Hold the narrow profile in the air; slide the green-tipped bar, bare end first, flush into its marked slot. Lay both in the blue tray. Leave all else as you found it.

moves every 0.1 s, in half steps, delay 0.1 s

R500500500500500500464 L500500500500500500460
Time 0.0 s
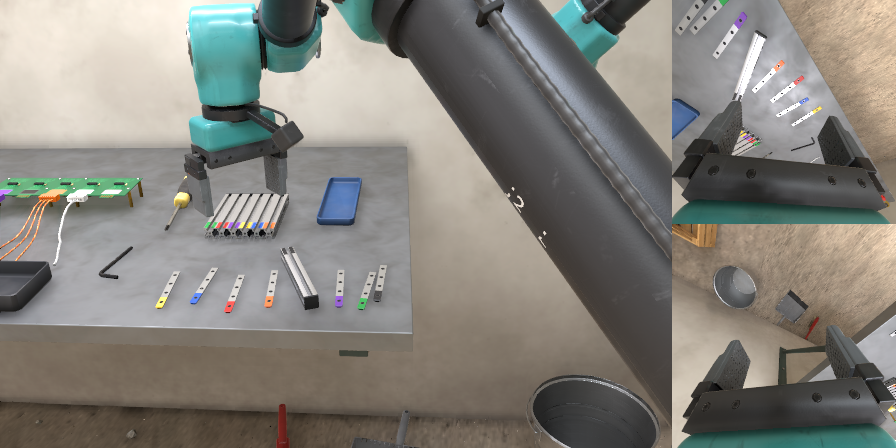C525 R578586466499600500420499440094 L466578433500600500420500440094

R492500500504504502500 L508504498500506500460
R478502499510508506500 L520508499500514500460
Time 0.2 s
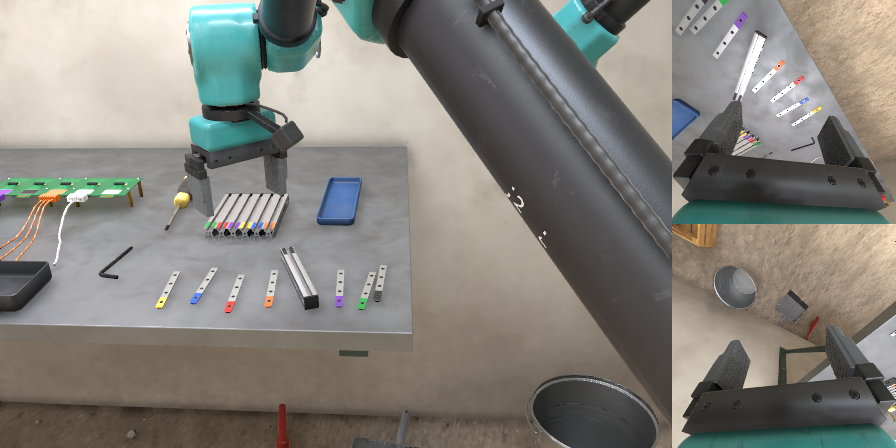C525 R577586467499600501420500440090 L467578433500600500420500440089

R462502501516514509500 L534514497500522500461
R448504502524522513500 L546520493500530500500
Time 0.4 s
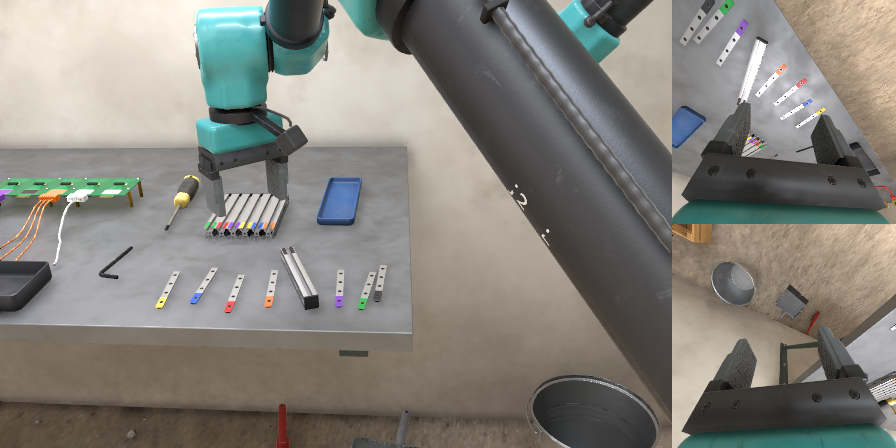C525 R574586467496600505417500444072 L469579432500600500416500446071

R442504502528524515500 L554522494500536500500
R442504502526524515500 L560526494500540500500
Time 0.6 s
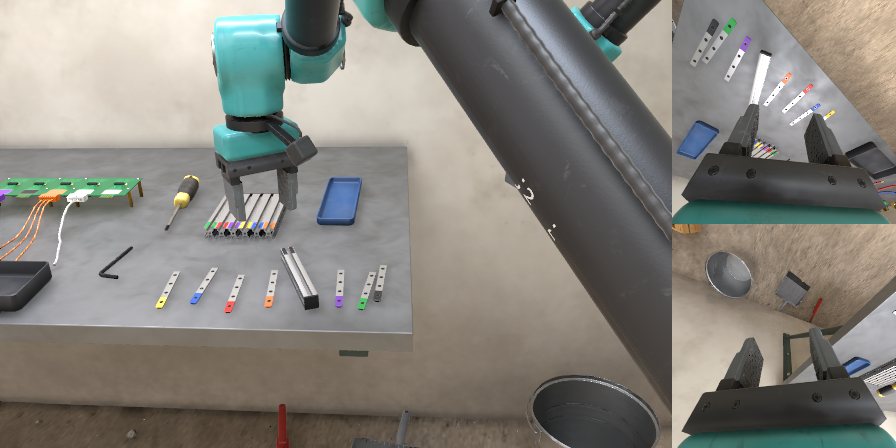C525 R568587467493599515413501451058 L475582432500600500410500457053

R446504500526522513500 L564528492500544500500
R450502500526520513500 L568528492500546500500
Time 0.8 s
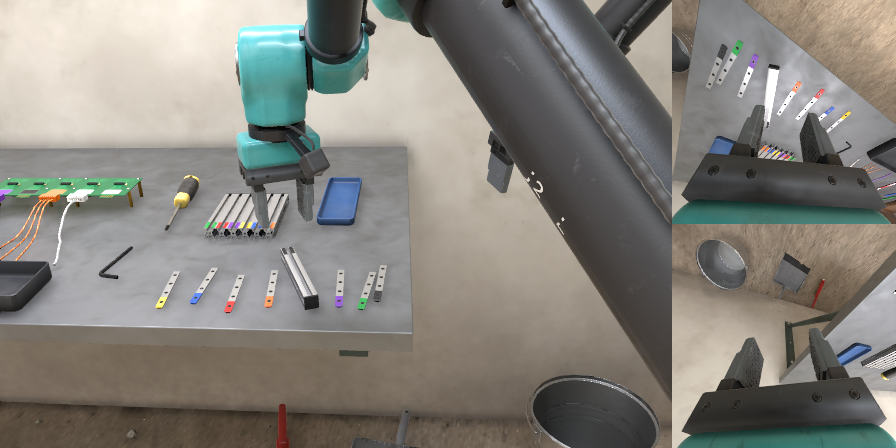C525 R562587467490596525409501460058 L482585431500600500404500472045

R456502501522516511500 L578538493500552500500
R466502501516514509500 L588550491500558500500
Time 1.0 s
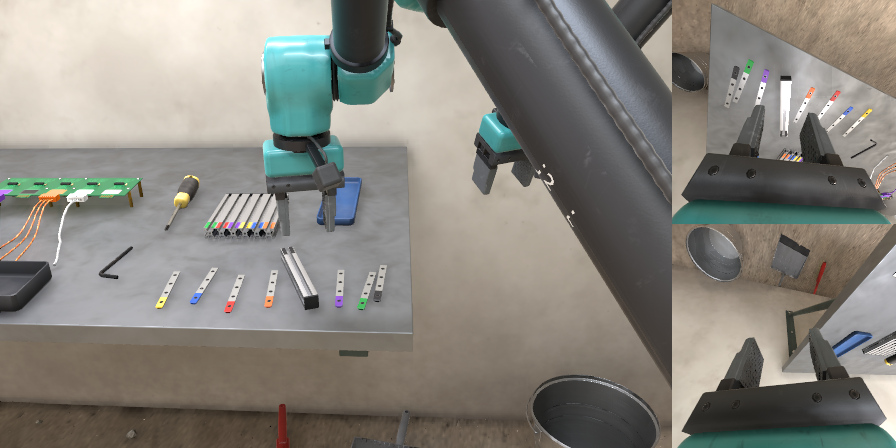C525 R557587467488593535406501466058 L490588430499600500401499490045

R480500501510508506500 L572562492500548498500
L544568495500530498500
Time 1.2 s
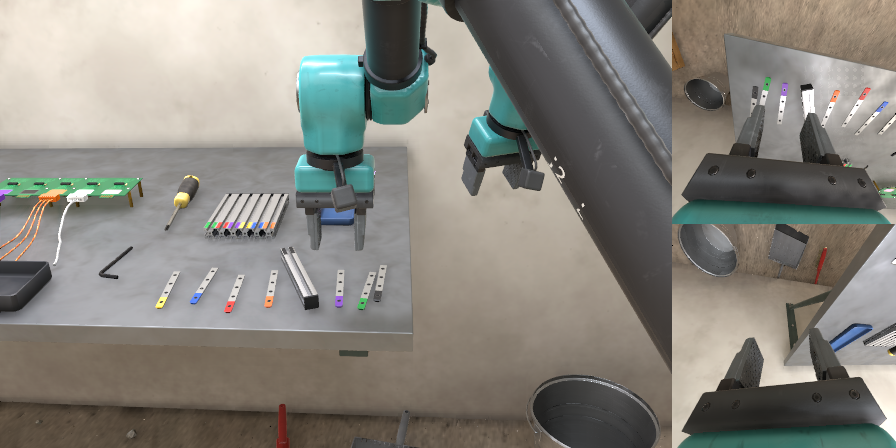C525 R554588467488591540404500471058 L499594429499600500401499512045

L522558497500514500500
L508538498
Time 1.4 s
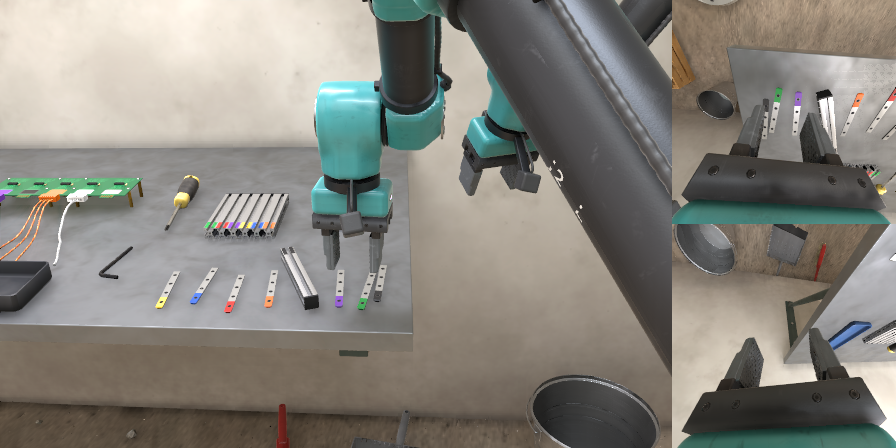C525 R553588467487591541404500471058 L503602429500600499402500521045

L500522500
hold
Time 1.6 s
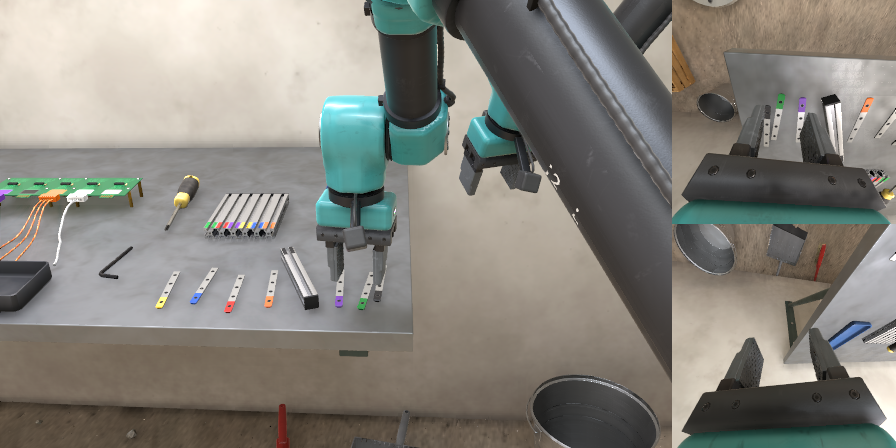C525 R553587467487591541404500471058 L503605428500600500402500521045

hold
hold
hold
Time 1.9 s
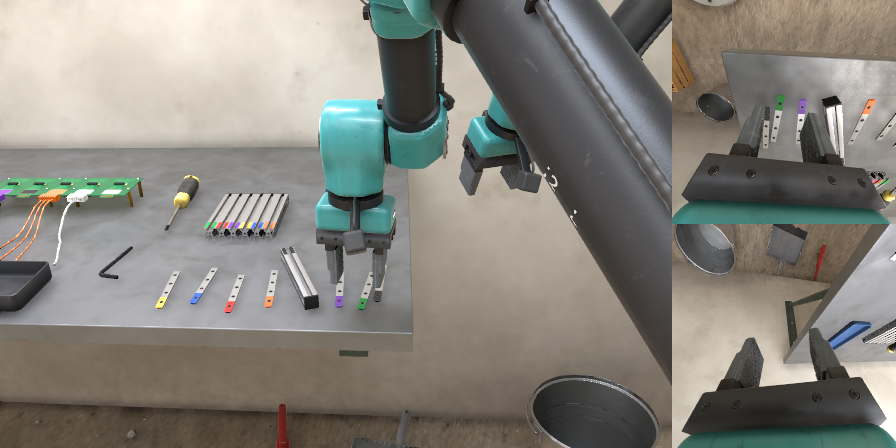C525 R553587467487591541404500471058 L503605429500600500402500521045

L502512492500500500471
L505526484
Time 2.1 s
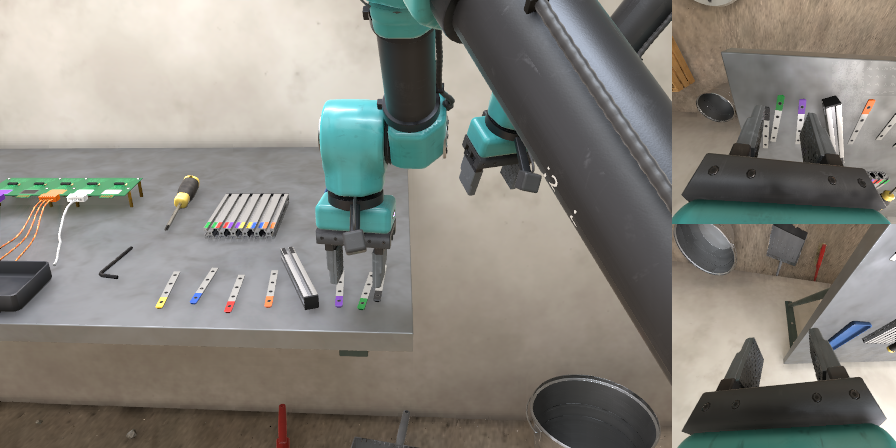C525 R553587467487591541404499471058 L503606429500600500402500521045

L504536486
L502538490
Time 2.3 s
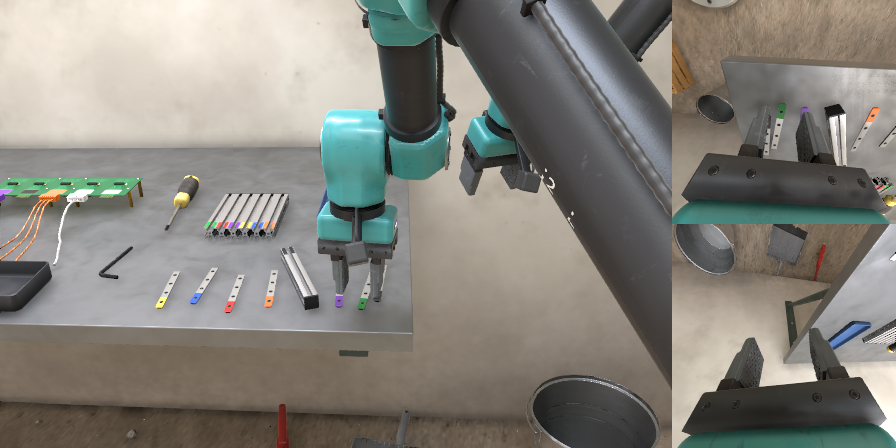C525 R553587467487591541404499471058 L504609427500600500402500521031

L500532494
L500520498
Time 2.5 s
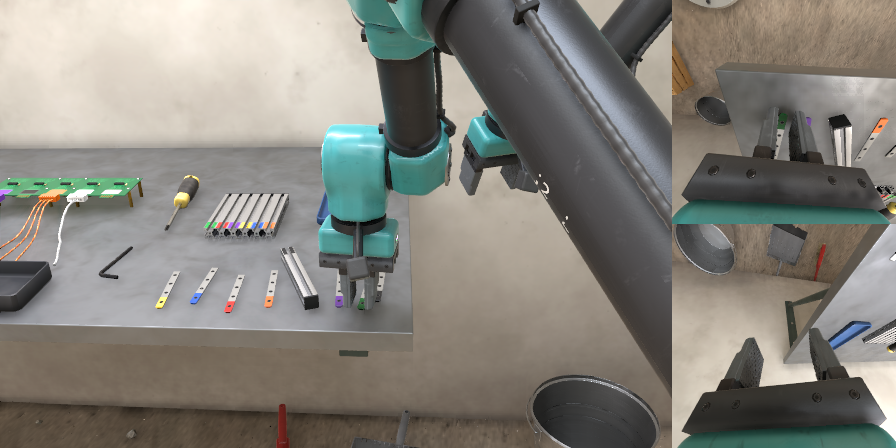C525 R553587467487591541404500471058 L504613426500600500402500521016

L502510500
hold
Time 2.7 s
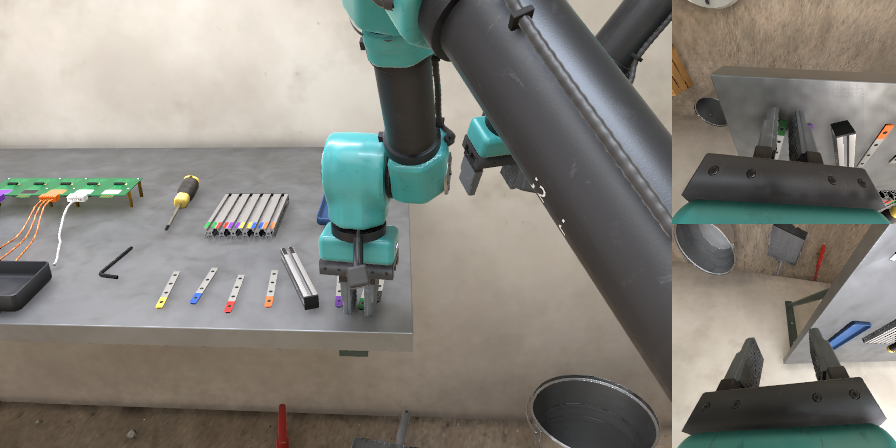C525 R553587467487591541404500471058 L504615426500600500402500521016

hold
hold
L500500500500498500483
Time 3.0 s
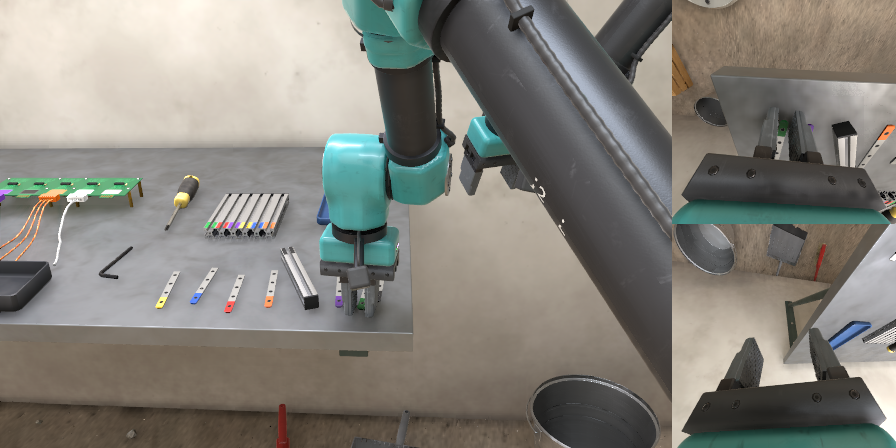C525 R553587467487591541404500471058 L504615426500600500402500521016

hold
hold
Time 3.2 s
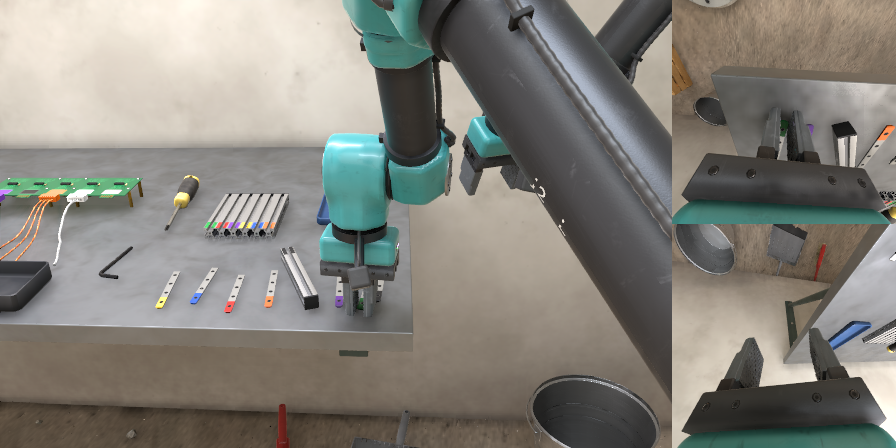C525 R553587467487591541404500471058 L504615426500600500402500520010

hold
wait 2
L500484500
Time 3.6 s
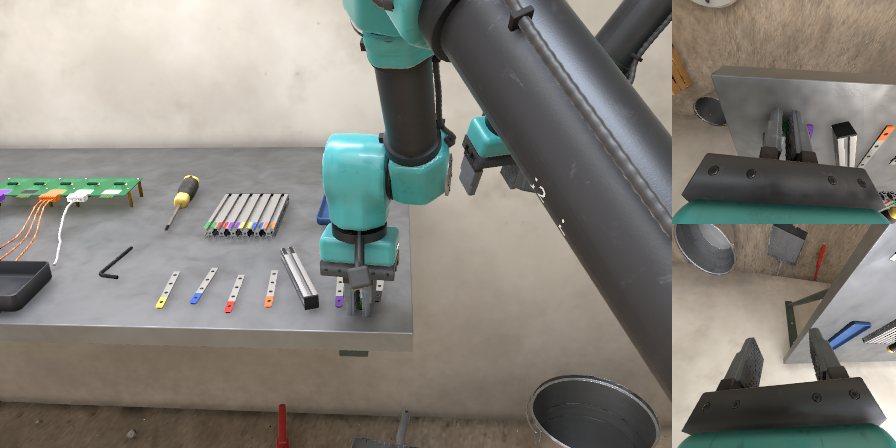C525 R553587467487591541404500471058 L504615426500600500402500520009

L500464500
L498434500500502500500
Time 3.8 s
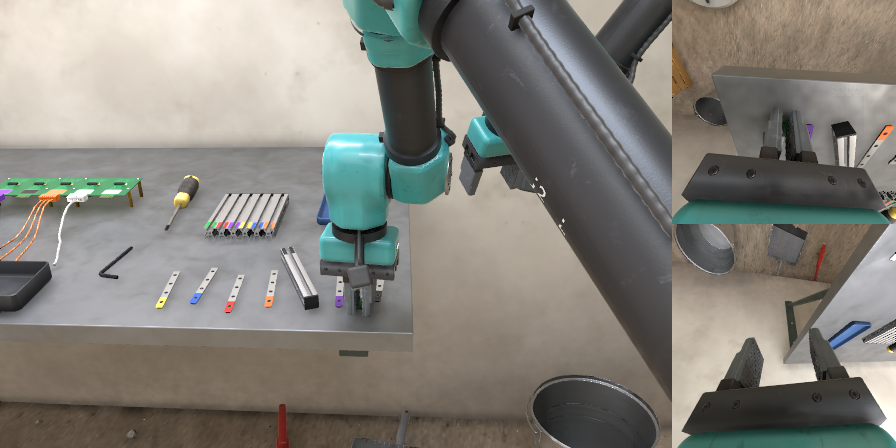C525 R553588467487591541404500471058 L504614426500600500402500520009

R498500498 L490416498500506500500
R486500492 L462412491500524500500
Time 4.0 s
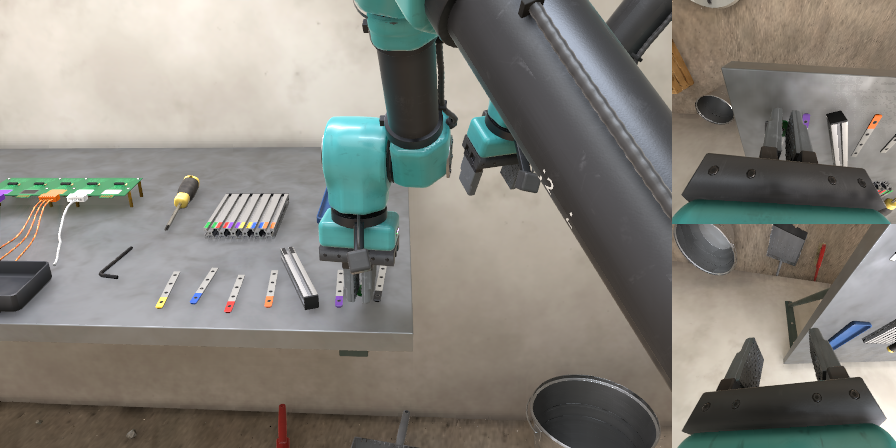C525 R553588467487591540404500471058 L504608426500600500402500521009

R468504485 L430428484500542500500
R441506472 L405456479500556500500
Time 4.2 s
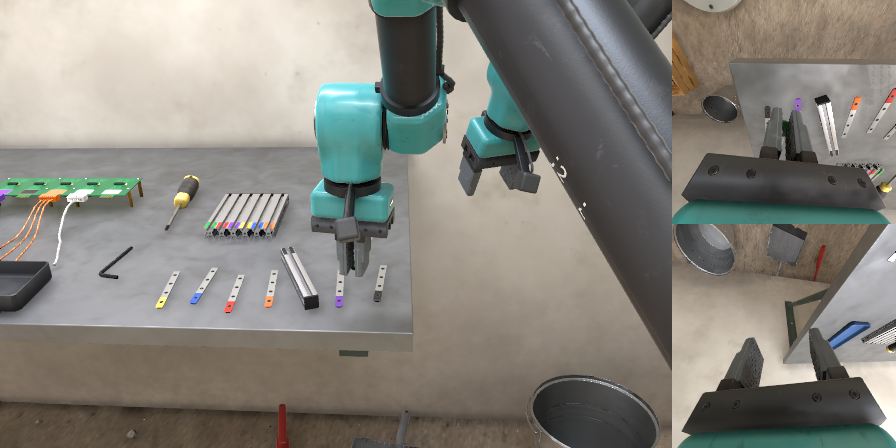C525 R552588466487591540404499471058 L501598425500600500404500529009

R417506461 L389480476500566500500
R399506453 L383494472500570500500
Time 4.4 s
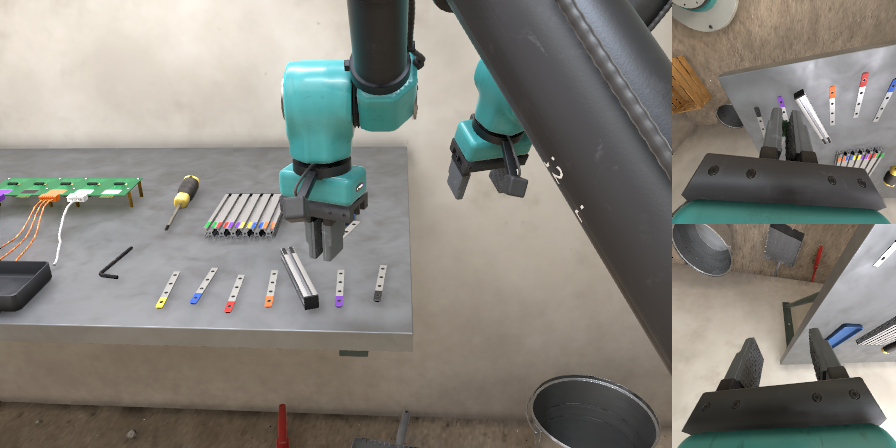C525 R546588464487591540404499471058 L491592423500600500412500548009

R394508449 L387492474500570502500
R386510444 L385492474500572502500
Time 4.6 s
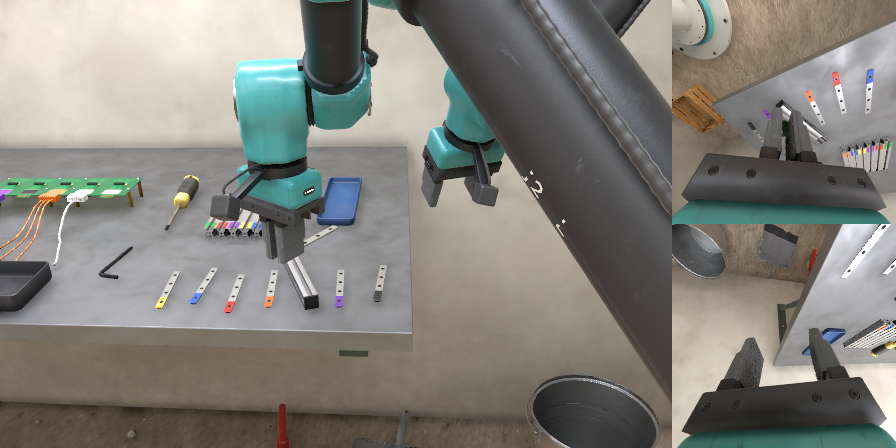C525 R536589459487591540404499471058 L478591420501600500428500569009

R388508444 L387492474500572502500
R390508446 L387494472500570502500
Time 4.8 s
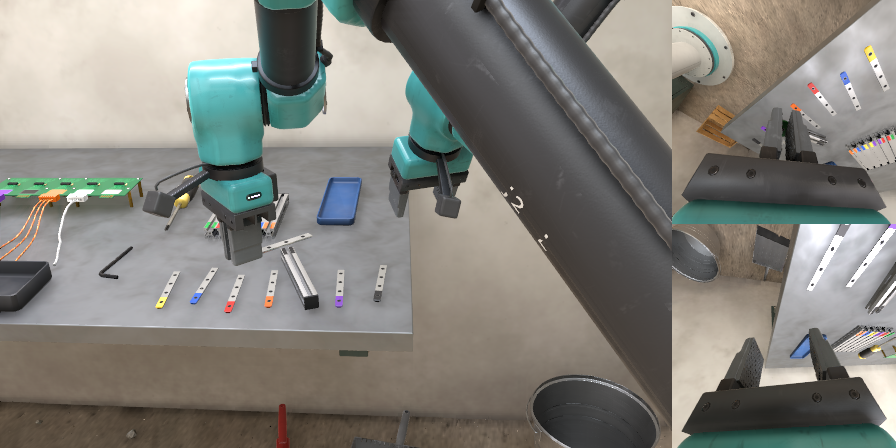C525 R523590453487591540404500471058 L465590417500600500449500586009

R390508446 L389494474500568500500
R388510446 L399494477500562500500
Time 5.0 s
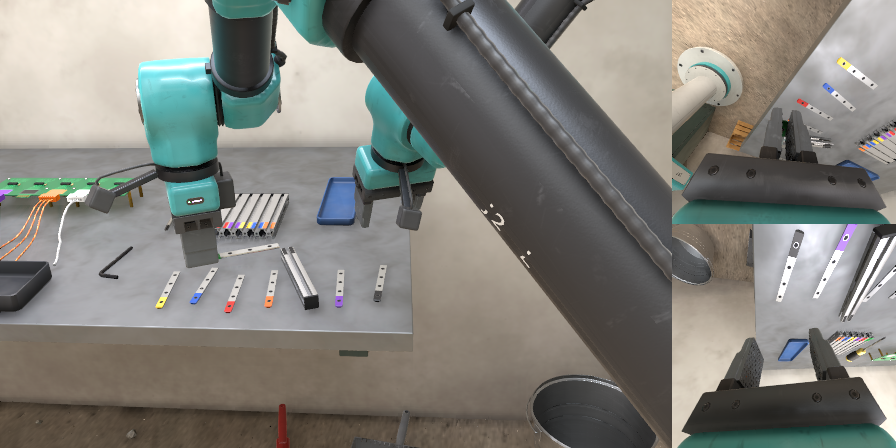C525 R511591447487591540404500471058 L453589414500600500473500596009

R392514449 L415494479500552502500
R415534459 L440496486500538502500
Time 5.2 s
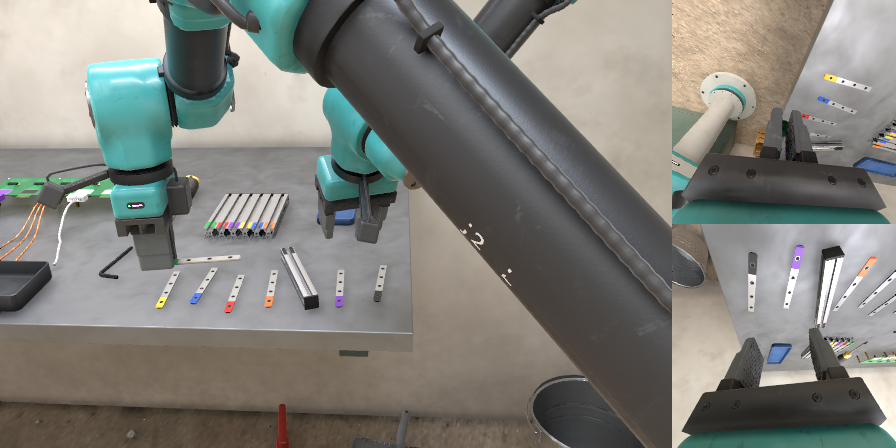C525 R498592441487591540404500471058 L441589411501600500497500600009

R441552472 L462498493500526500500
R470550487500500500500 L482498497
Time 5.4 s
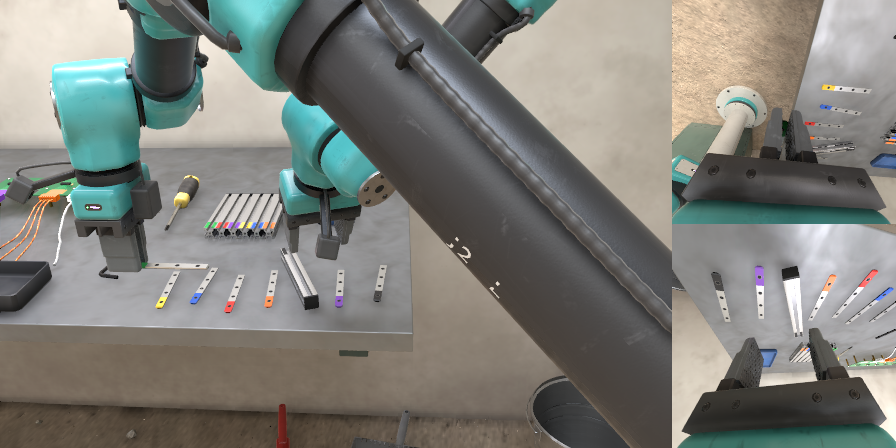C525 R488595436488591540404500471058 L434588409500600500512500599009

R490536496 L494500498
R500520500
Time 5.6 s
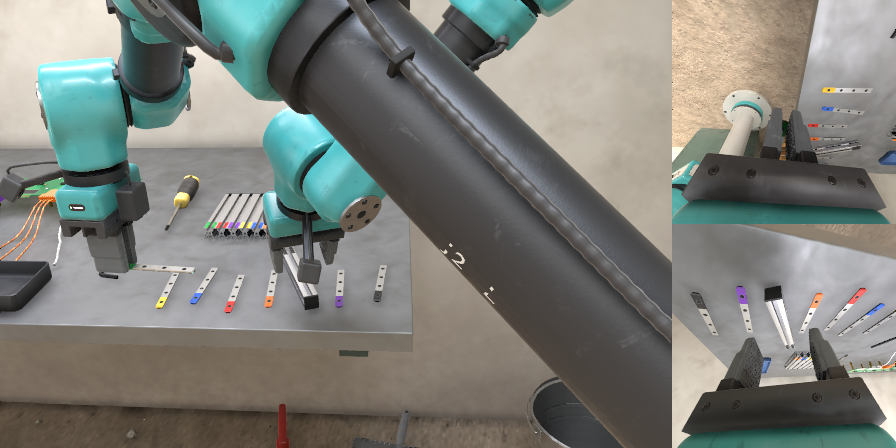C525 R484601434488591540404500471058 L432588409500600500518500598009

hold
hold
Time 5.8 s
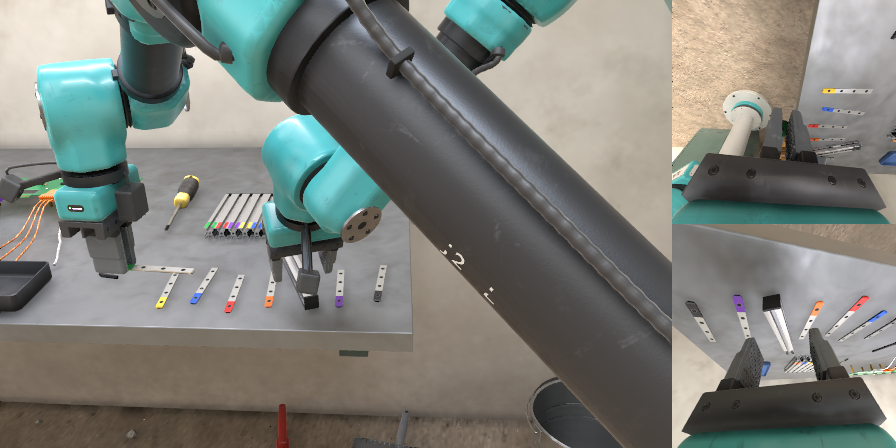C525 R484603434488591540404500471058 L432588409500600500518500598009

hold
R500500500
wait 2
R498502510500500500473
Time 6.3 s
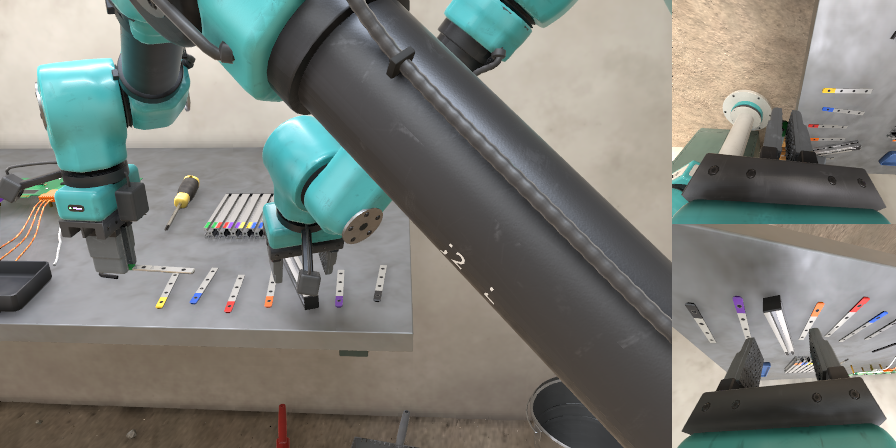C525 R484603434488591540404500471058 L432588409500600500517500598009

R495504524
R491508540
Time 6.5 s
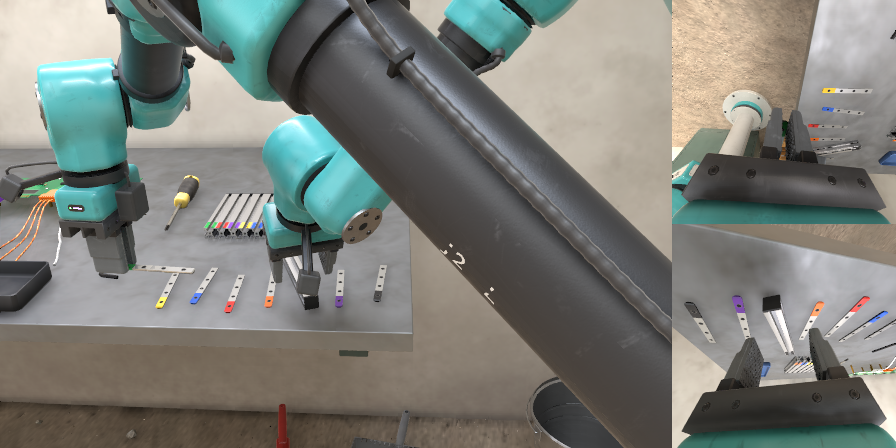C525 R484603435488591540404500471057 L432588409500600500517500598009

R488510550500498500500
R490518550
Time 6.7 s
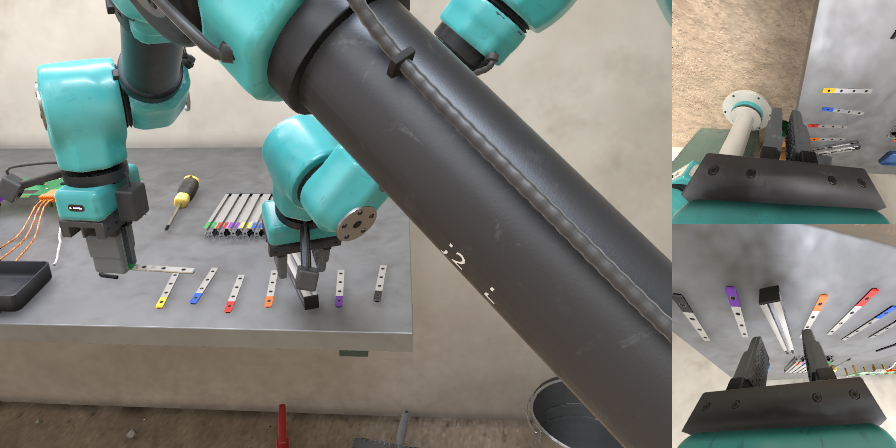C525 R483604439488591540404500471039 L432588409500600500517500598009

R491524542
R491528528
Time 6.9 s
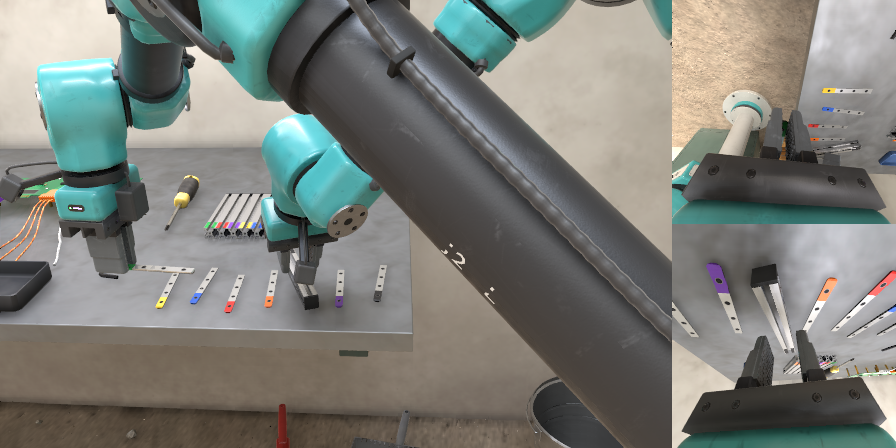C525 R482606445487591540405500470031 L432588409500600500517500598009

R495528518
R498520510
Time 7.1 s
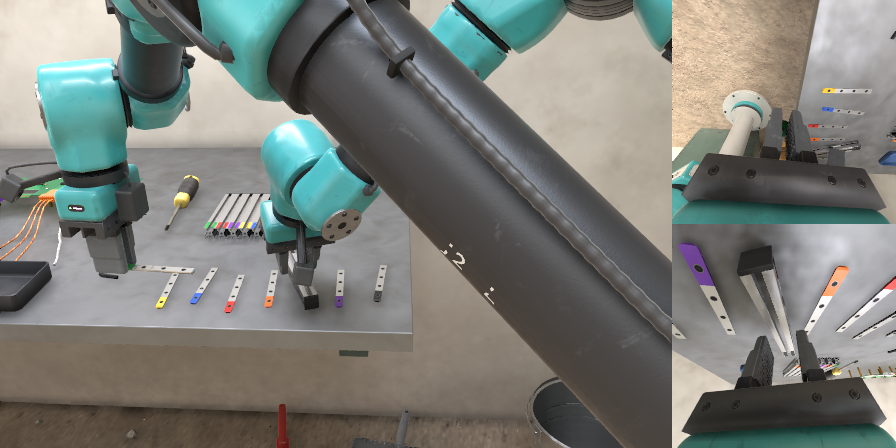C525 R481609448487591540405500470031 L432588409500600500517500598009

R498510506
R498506502
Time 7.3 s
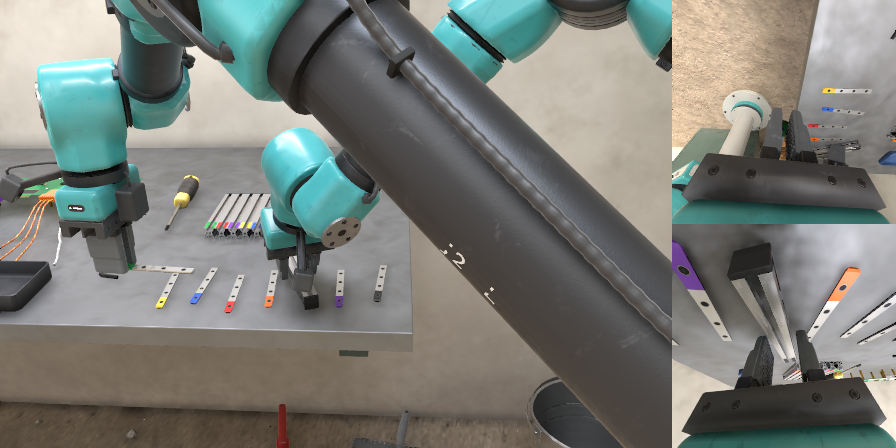C525 R481611449487591540405500470031 L432588409500600500517500598009

hold
hold
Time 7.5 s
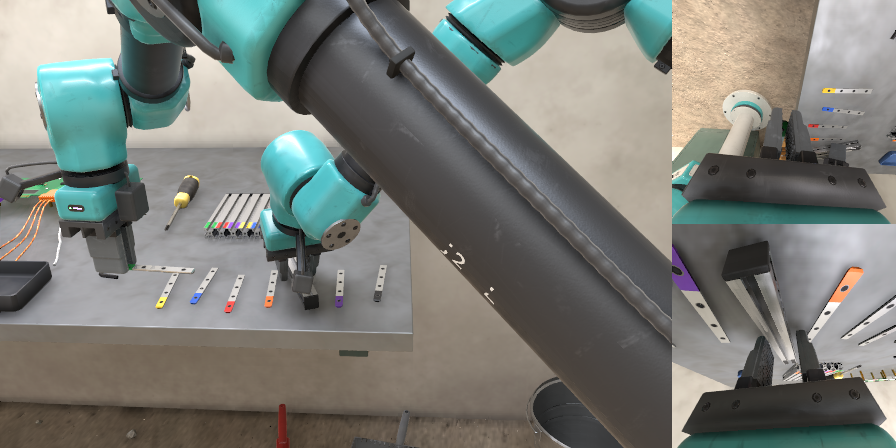C525 R481612450487591540405500470031 L432588409500600500517500598009

hold
R500500500500498500469
hold
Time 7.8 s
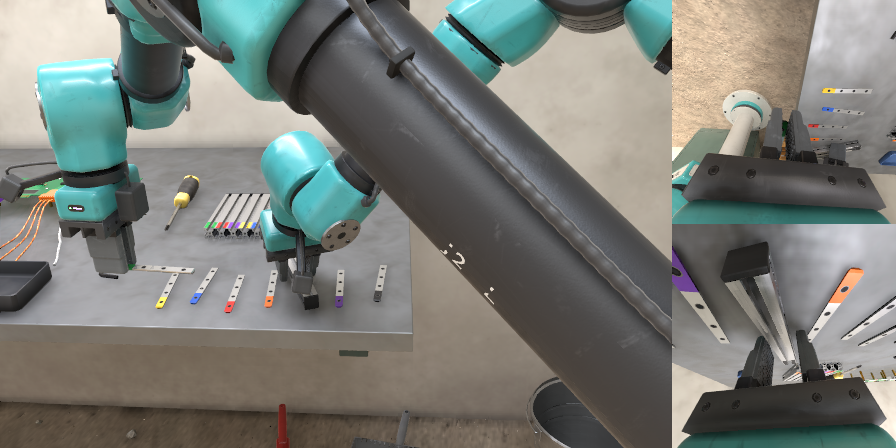C525 R481612450487591540405500470031 L432588409500600500517500598009

hold
hold
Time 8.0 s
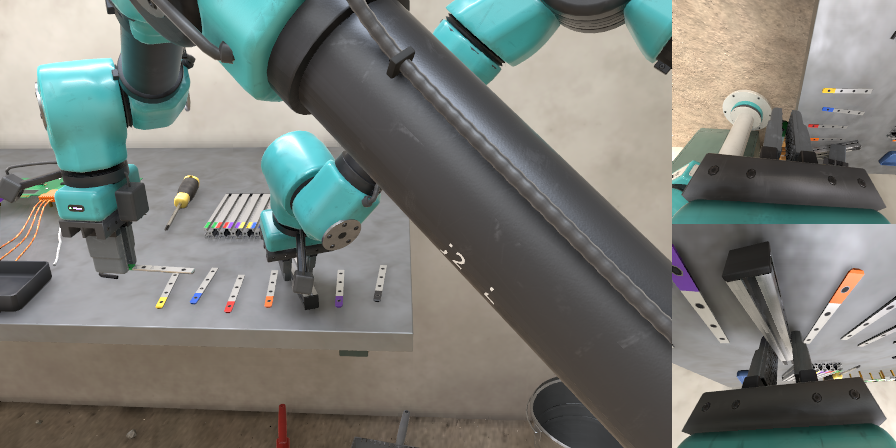C525 R481612450487591540405500469020 L432588409500600500517500598009

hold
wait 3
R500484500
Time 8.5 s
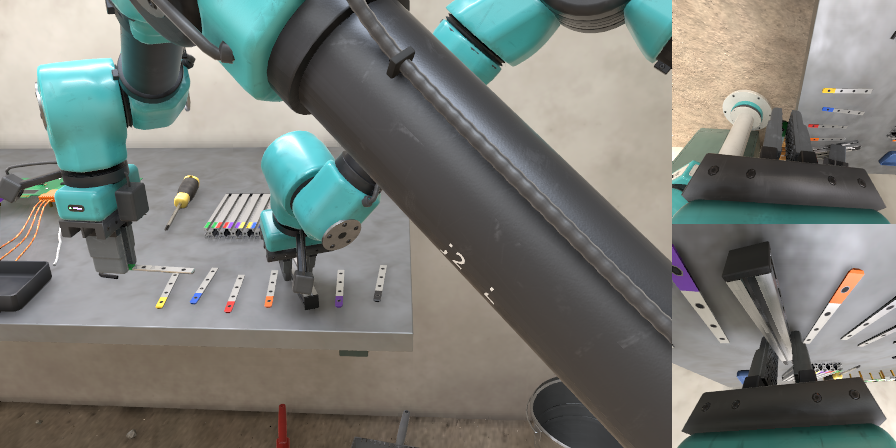C525 R481612450487591540405500469020 L432588409500600500517500598009

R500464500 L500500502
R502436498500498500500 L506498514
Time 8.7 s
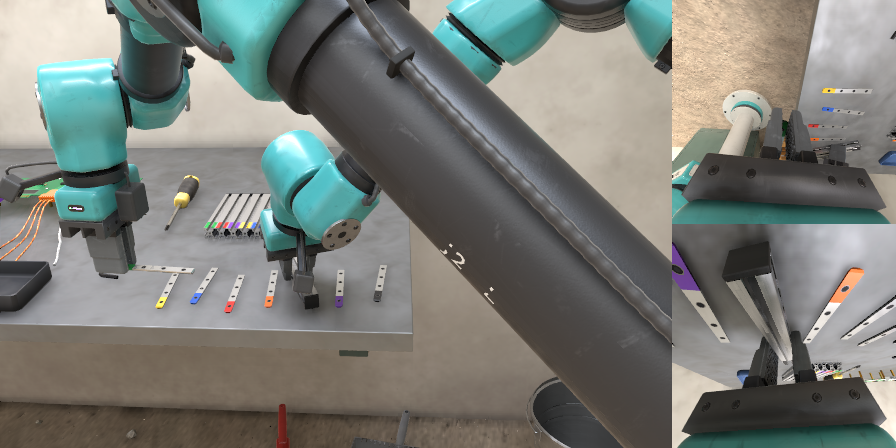C525 R481611450487591540405500469020 L432588409500600500517500598009

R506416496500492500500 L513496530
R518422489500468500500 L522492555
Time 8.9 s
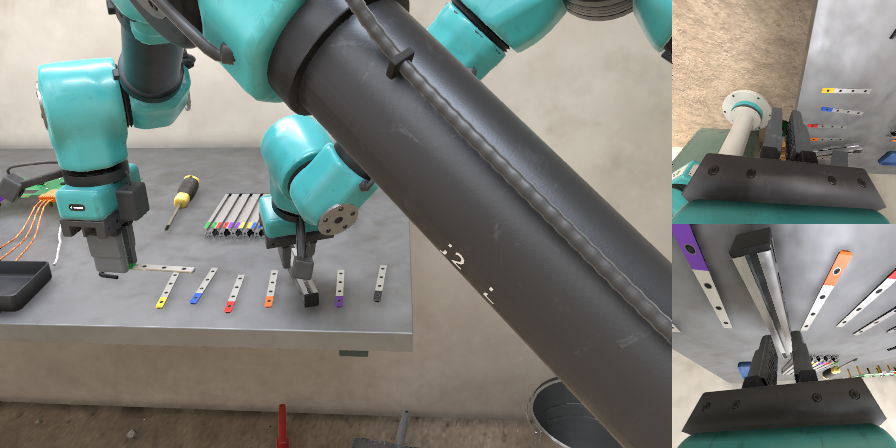C525 R481605450486591540405500469021 L432588410500600500517500598009

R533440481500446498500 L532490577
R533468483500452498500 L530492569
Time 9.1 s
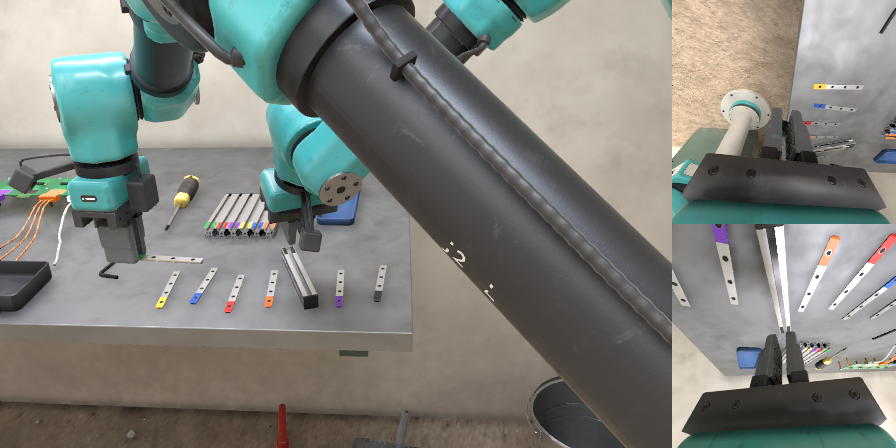C525 R483595448482591539409500459005 L435587416500600500517500598009

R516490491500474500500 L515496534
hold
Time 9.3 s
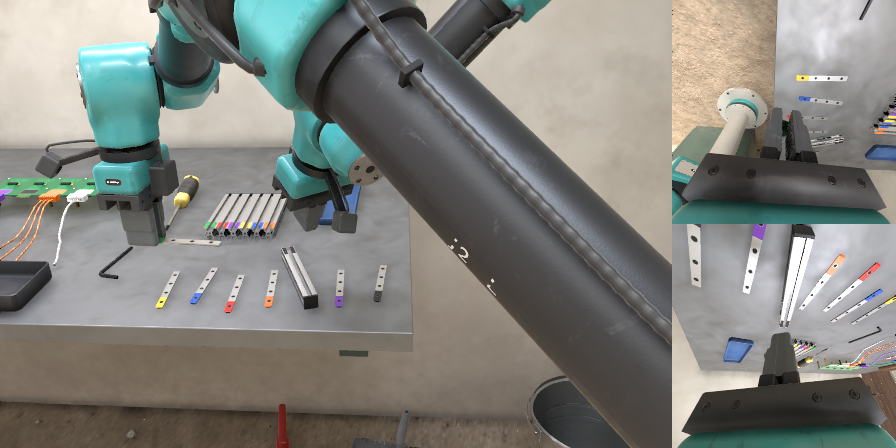C525 R486591446476590535419500442000 L438586424500600500518500598009

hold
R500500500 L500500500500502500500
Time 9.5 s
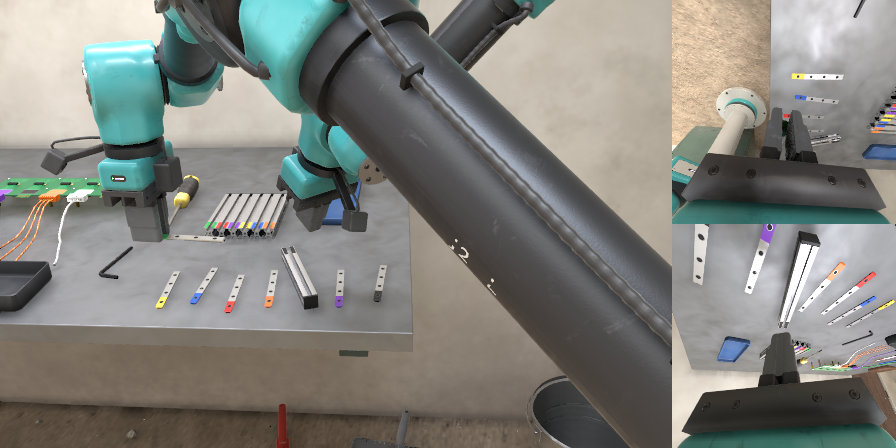C525 R487591446474590534421500439000 L438586425500600500517500598009

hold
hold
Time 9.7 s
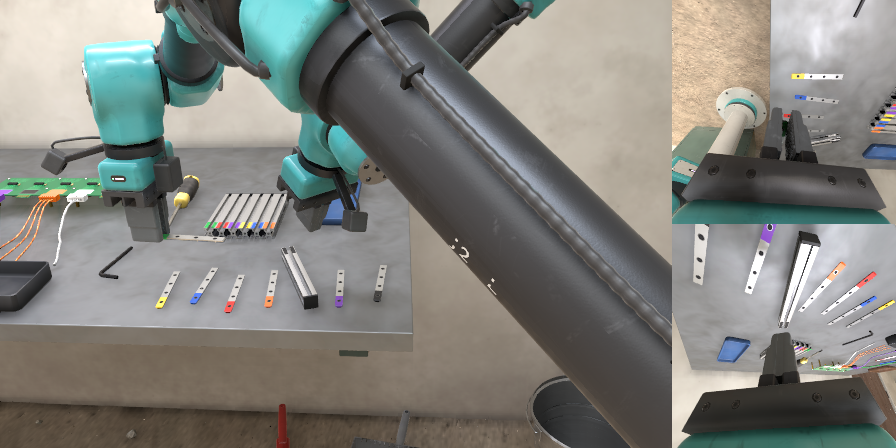C525 R487591446474591534421500439000 L438586425500600500518500598009

R500506494500506500540 L500500500
R498514486500512500540
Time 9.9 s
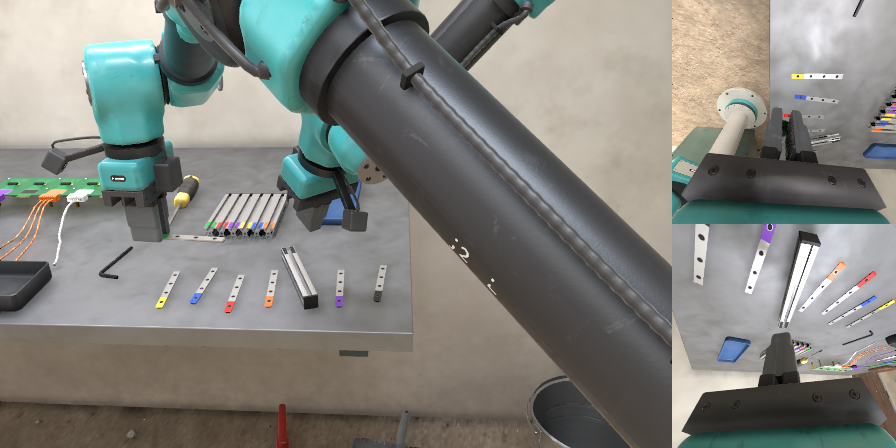C525 R487591446474591534420500439000 L438586425500600500518500598009

R497526472500522500540
R497534462500530500540
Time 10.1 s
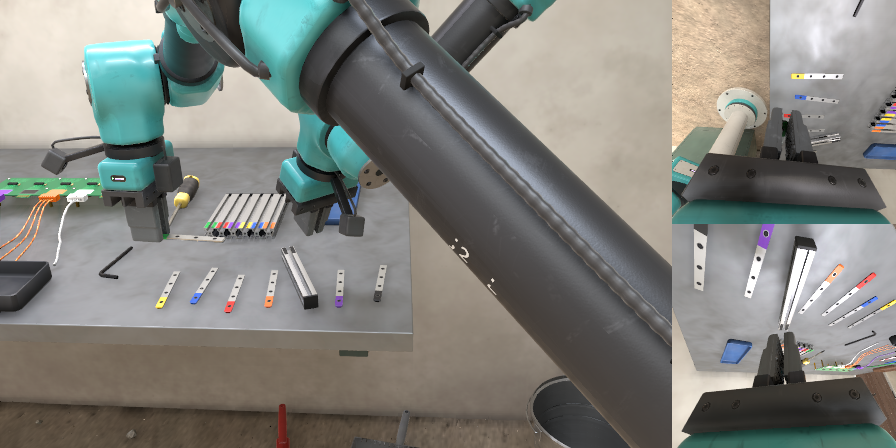C525 R487593445476591535418500443010 L438586425500600500518500598009

R497536460500532500539
R497532464500530500500
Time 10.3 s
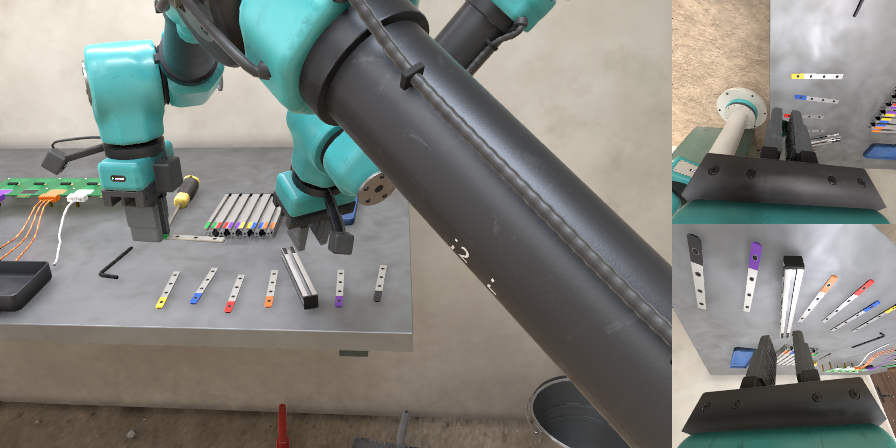C525 R486596440480591537412500453028 L438586425500600500518500598009

R497524474500524500500
R499516482500514500500
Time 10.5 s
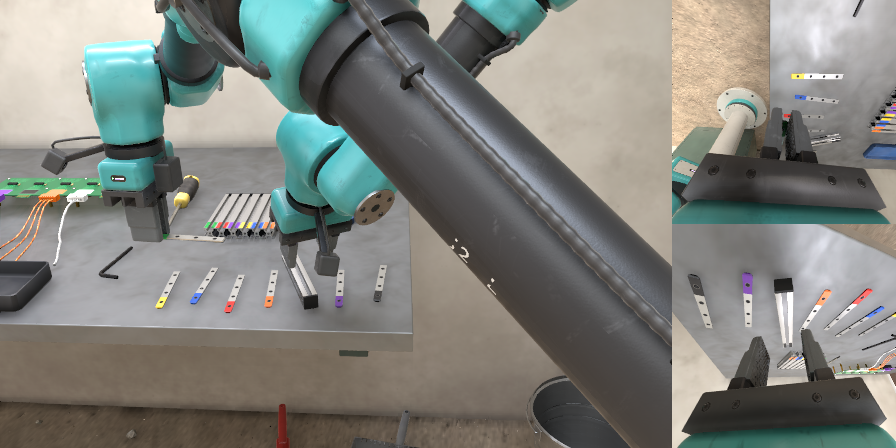C525 R486600436485591539407500463046 L438586425500600500518500598009

R498506492500506500500
R500502498
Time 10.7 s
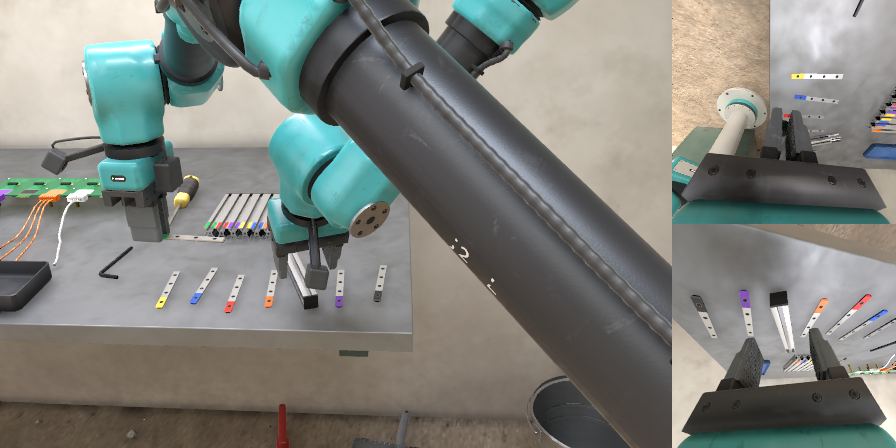C525 R486602434487591540405500469058 L438586425500600500518500598009

R500500500
hold
